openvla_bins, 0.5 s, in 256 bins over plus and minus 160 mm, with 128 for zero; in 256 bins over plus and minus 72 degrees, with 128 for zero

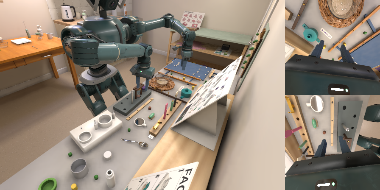R -1 -45 823, -5 81 59, -92 -27 29, 40. L 289 -203 1052, -4 81 58, 8 -58 81, 54. Base. Camera 605, 4 -81 -59

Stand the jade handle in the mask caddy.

221 150 120 127 138 135 94 128 128 128 128 128 128 125 128 128 128
